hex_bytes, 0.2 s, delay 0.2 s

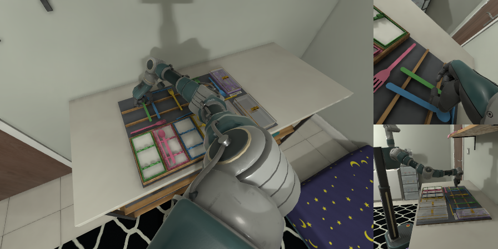R -222 610 547, 1 100 0, -90 1 -43, 7, tips 18 31 106, 18 63 108, 6 43 74, -10 41 65, -22 39 60. Base. Head -56 55. Camera 656, 0 82 57, 100 0 0

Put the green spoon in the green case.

7F9804807800800800EE5800800800800800800800800800800800800800800800800800800800800
